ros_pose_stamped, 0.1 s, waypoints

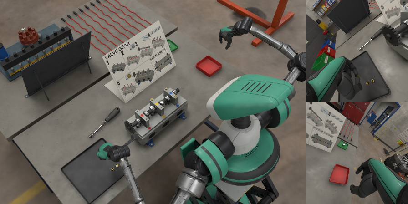R 471 -400 252, -1 0 -100, 97 -26 -1, 22, tips 15 21 124, 16 72 125, 6 44 74, -10 40 66, -21 39 60. L 388 430 113, -1 -1 -100, -99 -12 1, 0, tips 18 -35 106, 19 -55 108, 6 -45 63, -10 -43 56, -22 -42 51. Base. Camera -257 697 1404, 47 -38 -80, -65 -76 -2
right_pose: {position: {x: 0.4714, y: -0.4001, z: 0.2516}, orientation: {x: -0.793, y: -0.610, z: 0.002, w: 0.002}}
right_gripper: {position: 0.0223}
right_thumb: {thumb_x: 0.0152, thumb_y: 0.0207, thumb_z: 0.1243}
right_index: {index_x: 0.0156, index_y: 0.0724, index_z: 0.1251}
right_middle: {middle_x: 0.0061, middle_y: 0.0437, middle_z: 0.0740}
right_ring: {ring_x: -0.0096, ring_y: 0.0398, ring_z: 0.0663}
right_little: {little_x: -0.0208, little_y: 0.0391, little_z: 0.0600}
left_pose: {position: {x: 0.3883, y: 0.4301, z: 0.1134}, orientation: {x: 0.750, y: -0.662, z: 0.001, w: 0.005}}
left_gripper: {position: 0.0003}
left_thumb: {thumb_x: 0.0179, thumb_y: -0.0346, thumb_z: 0.1059}
left_index: {index_x: 0.0187, index_y: -0.0551, index_z: 0.1075}
left_middle: {middle_x: 0.0063, middle_y: -0.0446, middle_z: 0.0629}
left_ring: {ring_x: -0.0099, ring_y: -0.0432, ring_z: 0.0557}
left_little: {little_x: -0.0221, little_y: -0.0422, little_z: 0.0510}
base: {forward: 0.0000, left: 0.0000, turn_left: 0.000}

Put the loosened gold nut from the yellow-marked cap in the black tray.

right_pose: {position: {x: 0.4717, y: -0.4010, z: 0.2522}, orientation: {x: -0.793, y: -0.610, z: 0.003, w: 0.002}}
right_thumb: {thumb_x: 0.0152, thumb_y: 0.0208, thumb_z: 0.1243}
right_index: {index_x: 0.0156, index_y: 0.0725, index_z: 0.1251}
right_ring: {ring_x: -0.0098, ring_y: 0.0399, ring_z: 0.0661}
right_little: {little_x: -0.0213, little_y: 0.0391, little_z: 0.0599}
left_pose: {position: {x: 0.3784, y: 0.4647, z: 0.0434}, orientation: {x: 0.742, y: -0.670, z: 0.000, w: 0.003}}
left_gripper: {position: 0.0000}
left_thumb: {thumb_x: 0.0178, thumb_y: -0.0396, thumb_z: 0.1030}
left_index: {index_x: 0.0201, index_y: -0.0491, index_z: 0.1040}
left_middle: {middle_x: 0.0063, middle_y: -0.0443, middle_z: 0.0636}
left_ring: {ring_x: -0.0100, ring_y: -0.0425, ring_z: 0.0560}
left_little: {little_x: -0.0215, little_y: -0.0418, little_z: 0.0510}
base: {forward: -0.0001, left: 0.0006, turn_left: 0.000}
